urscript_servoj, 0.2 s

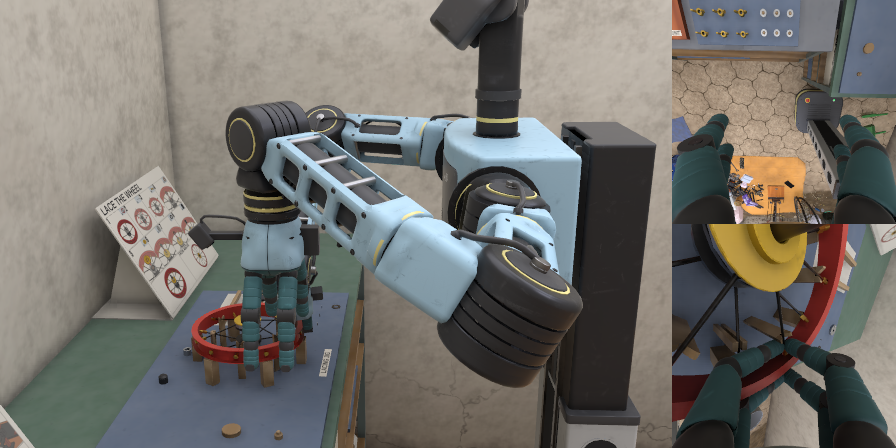R joints 97 21 -130 107 -101 95 -12, 394 -221 85, 6 -67 -74, 16 -73 67, 0, tips 19 -7 129, 19 8 130, -19 5 129, -19 -5 129. L joints 98 88 -71 127 -72 112 -47, 332 341 333, 0 0 -100, 0 -100 0, 112, tips 19 66 131, 19 -66 131, -19 -66 131, -19 66 131. Torso joints 751. Base. Camera 202 1058 683, 8 -95 -30, -100 -8 -2
servoj([1.6967, 0.3607, -2.2616, 1.8762, -1.7600, 1.6512, -0.2160]) # right
rq_move(255) # right
set_thumb([0.019, -0.007, 0.129]) # right
set_index([0.019, 0.008, 0.130]) # right
set_middle([-0.019, 0.005, 0.129]) # right
set_ring([-0.019, -0.005, 0.129]) # right
servoj([1.7179, 1.5337, -1.2314, 2.2174, -1.2590, 1.9503, -0.8262]) # left
rq_move(0) # left
set_thumb([0.019, 0.066, 0.131]) # left
set_index([0.019, -0.066, 0.131]) # left
set_middle([-0.019, -0.066, 0.131]) # left
set_ring([-0.019, 0.066, 0.131]) # left
set_torso([0.751])
set_base([0.000, 0.000, 0.0000])

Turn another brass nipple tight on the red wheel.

servoj([1.7386, 0.5171, -2.2283, 1.9346, -1.7356, 1.5335, -0.4269]) # right
set_thumb([0.019, -0.004, 0.128]) # right
set_index([0.019, -0.002, 0.126]) # right
set_middle([-0.019, -0.002, 0.126]) # right
set_ring([-0.019, 0.002, 0.126]) # right
servoj([1.7185, 1.5315, -1.2310, 2.2183, -1.2582, 1.9510, -0.8230]) # left
set_base([0.000, 0.000, -0.0001])
